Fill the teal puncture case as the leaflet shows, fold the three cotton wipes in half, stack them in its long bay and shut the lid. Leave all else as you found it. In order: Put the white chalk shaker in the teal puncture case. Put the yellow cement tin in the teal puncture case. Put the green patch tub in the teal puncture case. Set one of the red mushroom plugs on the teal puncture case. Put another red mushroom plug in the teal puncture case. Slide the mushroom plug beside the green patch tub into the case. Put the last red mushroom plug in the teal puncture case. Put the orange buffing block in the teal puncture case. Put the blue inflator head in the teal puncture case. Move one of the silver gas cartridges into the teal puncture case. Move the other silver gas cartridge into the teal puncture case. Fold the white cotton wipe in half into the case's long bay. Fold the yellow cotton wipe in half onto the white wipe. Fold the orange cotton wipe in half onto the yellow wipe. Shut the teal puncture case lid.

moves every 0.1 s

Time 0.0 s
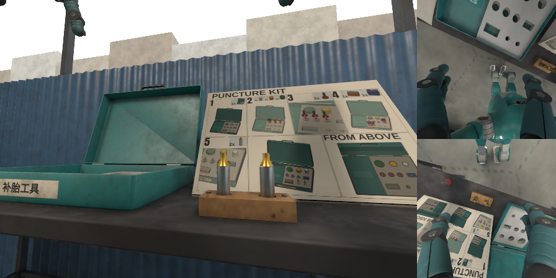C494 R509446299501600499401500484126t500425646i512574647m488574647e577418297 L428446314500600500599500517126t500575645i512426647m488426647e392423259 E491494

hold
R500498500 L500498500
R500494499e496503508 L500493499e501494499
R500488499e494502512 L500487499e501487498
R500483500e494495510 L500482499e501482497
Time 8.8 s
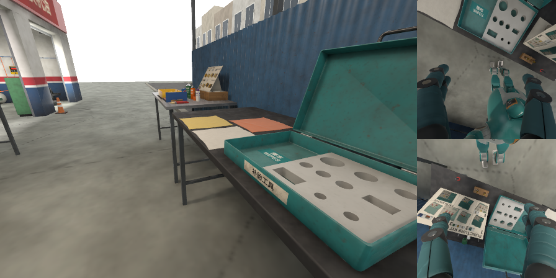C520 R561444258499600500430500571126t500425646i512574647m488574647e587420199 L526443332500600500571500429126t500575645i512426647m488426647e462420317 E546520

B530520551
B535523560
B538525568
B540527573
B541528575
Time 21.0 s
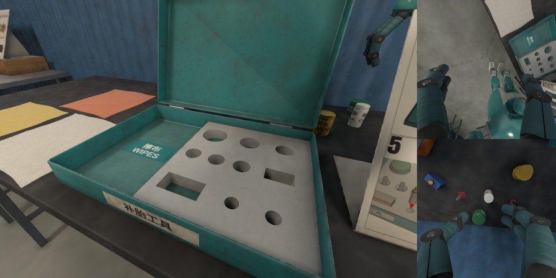C532 R612516365501600504403500523051t500463645i512531646m488531646e624444289 L404439273500600500585500553126t500575645i512426647m488426647e405415207 E469532

R497526505t500520496i500488498m500488498
R497527503498500500500t500497501i500507501m500507501
R498527502498500500500
R499526501498500501500
R499520501
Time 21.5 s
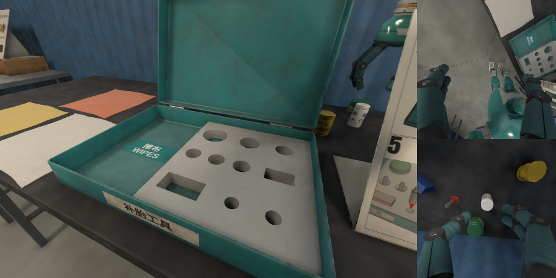C532 R612530366500600500403500523056t500463646i512536647m488536647e620447295 L403439273500600500585500553126t500575645i512426647m488426647e405415207 E469532

R499513501499500500500t500498500
R499506500
hold
R500500500
hold
R500501500t500504500i500496500m500496500
R500504500t500505500i500495500m500495500
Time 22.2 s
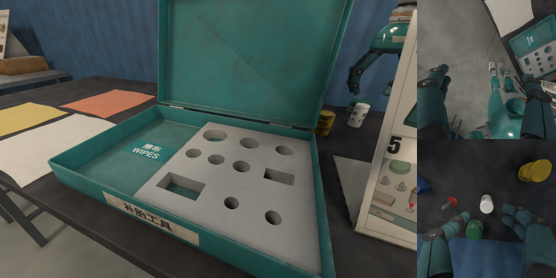C532 R611533366500600500403500523057t500462646i512536647m488536647e619448297 L404439273500600500585500553126t500575645i512426647m488426647e405415207 E469532

R500508500t500505500i500495500m500495500
R501512500t500505499i500496499m500496499e496499504
R501515500t500517495i500487497m500487497e495501505
R500516501t500501500i500499500m500499500
R501518500
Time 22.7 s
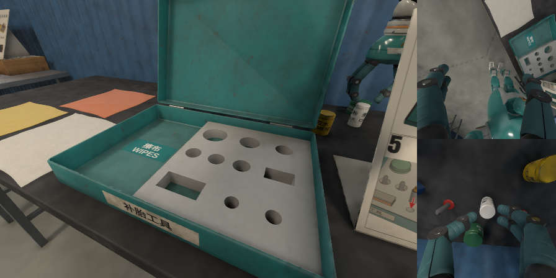C532 R612539366500600500403500523033t500476643i512526645m488526645e617449299 L403439274500600499585500553126t500575645i512426647m488426647e405415208 E469532

R500517501
R500516501
R501512500
R500508500
R500504500
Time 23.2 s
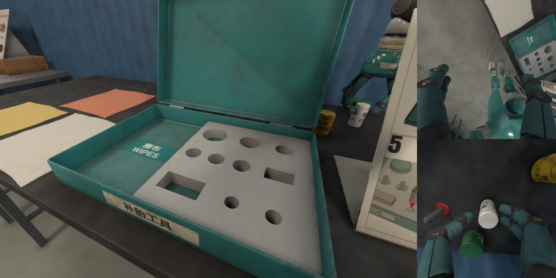C532 R612547366500600500403500523045t500468646i512531647m488531647e615452301 L404439273500600500585500553126t500575645i512426647m488426647e405415208 E469532

hold
hold
Rt500504500i500496500m500496500
Rt500505500i500495500m500495500
Rt500505500i500495500m500495500
Rt500505500i500495500m500495500
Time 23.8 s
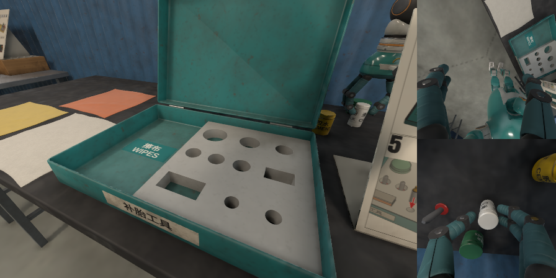C532 R612547366500600500403500523036t500473646i512526647m488526647e615452301 L404439273500600500585500553126t500575645i512426647m488426647e405415208 E469532

Rt500505500i500495500m500495500
Rt500505500i500495500m500495500
Rt500505500i500495500m500495500
Rt500505500i500495500m500495500
Rt500501500i500499500m500499500
Rt500506498i500496499m500496499
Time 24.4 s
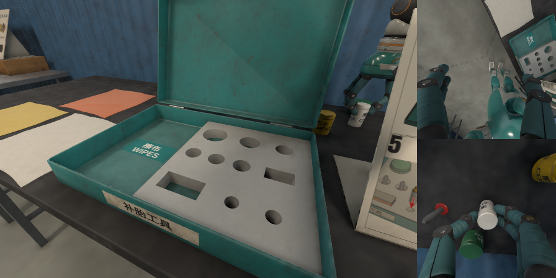C532 R612547366500600500403500523026t500478646i512521647m488521647e615452301 L404439273500600500585500553126t500575645i512426647m488426647e405415208 E469532

Rt500512495i500492497m500492497
Rt500516494i500488496m500488496
hold
Ri500488496m500488496
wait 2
R500491500
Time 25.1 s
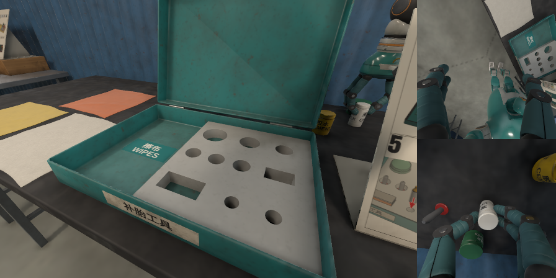C532 R612547366500600500403500523023t500480645i512520646m488520646e615452301 L404439273500600500585500553126t500575645i512426647m488426647e405415208 E469532

R500481500
R500470500
R501464499
R500462498
R499462497500500500500
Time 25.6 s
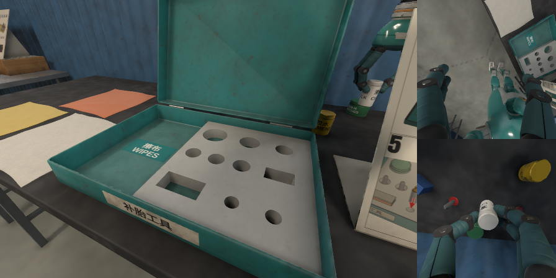C532 R612529366500600500403500523023t500480645i512520646m488520646e619447296 L404439273500600500585500553126t500575645i512426647m488426647e405415208 E469532

R498462495501500500500
R497463491502500500500
R496464488503500500500
R495465485504500499500
R495465484504500499500
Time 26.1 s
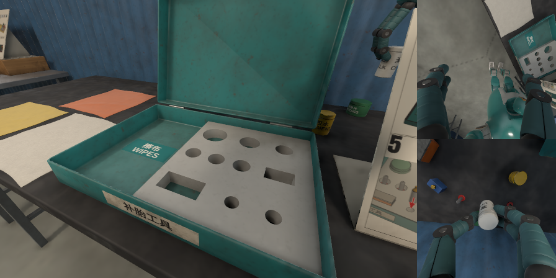C532 R610509360501600506403500523023t500480645i512520646m488520646e626443286 L404439273500600500585500553126t500575645i512426647m488426647e405415208 E469532

R494465483504500499500
R493466482504500499500
R493466481504500499500
R493467481504500499500e510504484
R492468481503500499500
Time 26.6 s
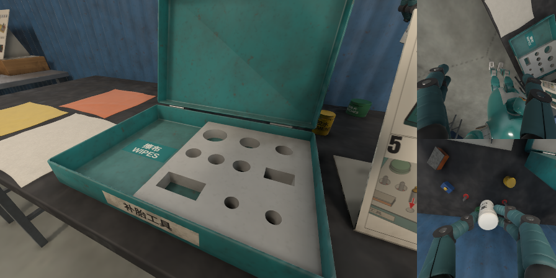C532 R606491350503599514403500523023t500480645i512520646m488520646e633443275 L404439273500600500585500553126t500575645i512426647m488426647e405415208 E469532

R489471480503500500500
R488475478503500499500
R485476477503499499500
R483478475502499500500
R480481473502499500500
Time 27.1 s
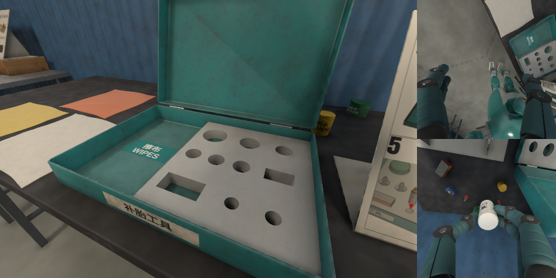C532 R598477338504598520402499522023t500480645i512520646m488520646e636445269 L404439273500600500585500553126t500575645i512426647m488426647e405415207 E469532

R479483473
R478484473502499499500
R478485474502499499500e500503501
R475487475502499500500
R476489479502499500500
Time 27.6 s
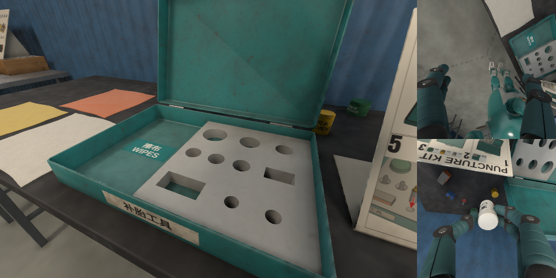C532 R585468324505597525402500520023t500480645i512520646m488520646e636445268 L403439274500600499585500553126t500575645i512426647m488426647e405415208 E469532

R485493487
hold
hold
hold
R487497495
